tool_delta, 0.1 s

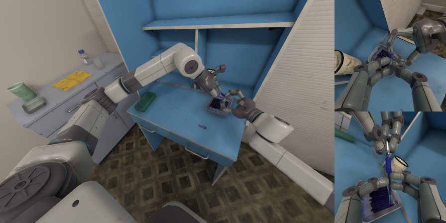R 227 415 437, -39 10 92, 70 -61 37, 2, tips 0 -11 129, 12 8 130, -12 8 130. L 181 367 423, 60 78 19, 0 23 -97, 0, tips 0 8 145, 12 -9 146, -12 -4 145. Camera 536, -11 74 67, 99 15 0

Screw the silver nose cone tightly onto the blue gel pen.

R500500500500500500498t500515490i500487491m500486491 L501499500500500534500t500496498i500505498m500500500
